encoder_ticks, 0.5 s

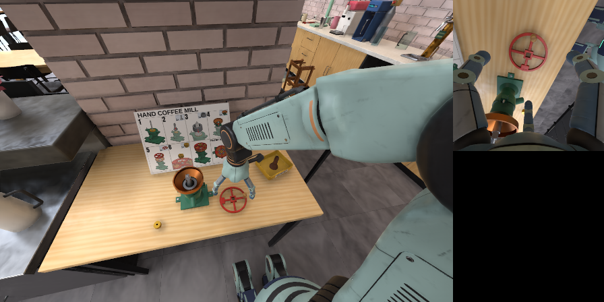R joints -19 1 122 -4 47 -142, 330 120 134, 0 1 -100, -96 27 0, 134, tips 0 -75 147, 65 37 147, -65 38 147. Torso joints 191. Base. Camera 55 197 638, 66 -11 -74, -17 -99 0
1826,2061,3439,1997,2577,432,134,0,-75,147,65,37,147,-65,38,147,191,0,0,2048

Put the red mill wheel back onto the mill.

1832,2140,3484,1979,2451,446,134,0,-76,147,65,38,147,-66,37,147,191,0,0,2048
